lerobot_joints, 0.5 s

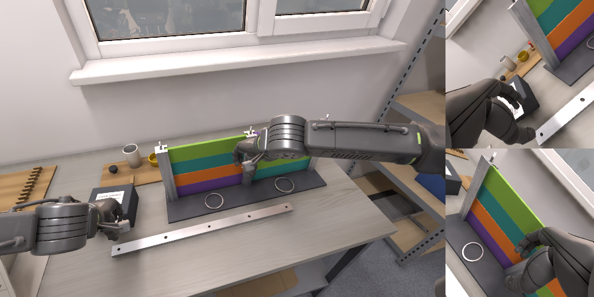R joints 90 60 -96 124 53 -62 59, 503 -180 182, 4 0 -100, 97 24 4, 40, tips 12 13 104, 20 66 105, 5 65 105, -9 34 56, -18 33 50. L joints 105 49 -126 131 40 -65 98, 453 156 123, 0 1 -100, -100 2 0, 40, tips 13 -13 105, 20 -65 106, 6 -66 106, -8 -34 55, -18 -33 50. Torso joints 676. Base. Head -15 41. Camera 135 -22 604, 72 -19 -66, -26 -97 0
{"right_j1.pos": 89.7, "right_j2.pos": 60.4, "right_j3.pos": -95.5, "right_j4.pos": 123.7, "right_j5.pos": 53.3, "right_j6.pos": -61.9, "right_j7.pos": 59.2, "right_grip.pos": 49, "right_thumb_x.pos": 12.3, "right_thumb_y.pos": 13.2, "right_thumb_z.pos": 104.3, "right_index_x.pos": 20.3, "right_index_y.pos": 65.6, "right_index_z.pos": 105.2, "right_middle_x.pos": 5.2, "right_middle_y.pos": 65.3, "right_middle_z.pos": 105.2, "right_ring_x.pos": -8.8, "right_ring_y.pos": 33.6, "right_ring_z.pos": 55.6, "right_little_x.pos": -18.3, "right_little_y.pos": 33.1, "right_little_z.pos": 49.6, "left_j1.pos": 105.0, "left_j2.pos": 48.8, "left_j3.pos": -125.6, "left_j4.pos": 131.4, "left_j5.pos": 40.3, "left_j6.pos": -65.0, "left_j7.pos": 97.6, "left_grip.pos": 50, "left_thumb_x.pos": 12.5, "left_thumb_y.pos": -13.1, "left_thumb_z.pos": 104.8, "left_index_x.pos": 19.6, "left_index_y.pos": -65.1, "left_index_z.pos": 105.7, "left_middle_x.pos": 5.7, "left_middle_y.pos": -66.1, "left_middle_z.pos": 105.6, "left_ring_x.pos": -8.2, "left_ring_y.pos": -33.7, "left_ring_z.pos": 55.3, "left_little_x.pos": -18.1, "left_little_y.pos": -32.7, "left_little_z.pos": 50.0, "t1.pos": 675.9, "forward.pos": 0.0, "left.pos": 0.0, "turn_left.pos": 0.0, "pan.pos": -14.9, "tilt.pos": 41.4}

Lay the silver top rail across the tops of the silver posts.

{"right_j1.pos": 76.4, "right_j2.pos": 72.9, "right_j3.pos": -101.2, "right_j4.pos": 124.9, "right_j5.pos": 35.2, "right_j6.pos": -53.9, "right_j7.pos": 69.9, "right_grip.pos": 49, "right_thumb_x.pos": 12.2, "right_thumb_y.pos": 12.6, "right_thumb_z.pos": 104.3, "right_index_x.pos": 20.3, "right_index_y.pos": 65.4, "right_index_z.pos": 105.1, "right_middle_x.pos": 5.1, "right_middle_y.pos": 65.4, "right_middle_z.pos": 105.2, "right_ring_x.pos": -8.8, "right_ring_y.pos": 33.6, "right_ring_z.pos": 55.8, "right_little_x.pos": -18.2, "right_little_y.pos": 33.1, "right_little_z.pos": 49.7, "left_j1.pos": 90.5, "left_j2.pos": 39.7, "left_j3.pos": -126.8, "left_j4.pos": 122.2, "left_j5.pos": 27.4, "left_j6.pos": -65.6, "left_j7.pos": 108.2, "left_grip.pos": 49, "left_thumb_x.pos": 12.6, "left_thumb_y.pos": -13.0, "left_thumb_z.pos": 104.8, "left_index_x.pos": 19.6, "left_index_y.pos": -65.2, "left_index_z.pos": 105.7, "left_middle_x.pos": 5.7, "left_middle_y.pos": -66.2, "left_middle_z.pos": 105.6, "left_ring_x.pos": -8.2, "left_ring_y.pos": -33.7, "left_ring_z.pos": 55.3, "left_little_x.pos": -17.9, "left_little_y.pos": -32.7, "left_little_z.pos": 50.1, "t1.pos": 675.3, "forward.pos": 0.0, "left.pos": 0.0, "turn_left.pos": 0.0, "pan.pos": -14.8, "tilt.pos": 41.4}
